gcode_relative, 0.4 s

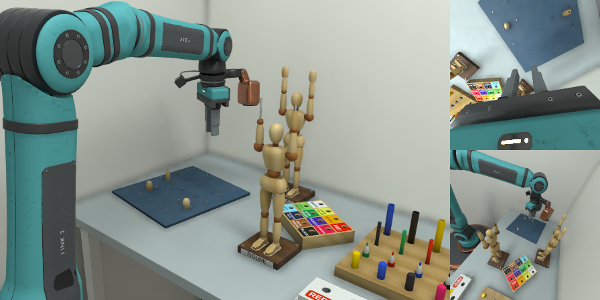R 660 161 208, 0 -1 -100, 42 91 -1, 26. Camera -200 -627 577, 71 61 -34, 66 -75 2

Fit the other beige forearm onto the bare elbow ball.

G91 G1 X-4.6 Y80.6 Z-51.4 A-0.3 B-0.4 C-2.8 S26.5
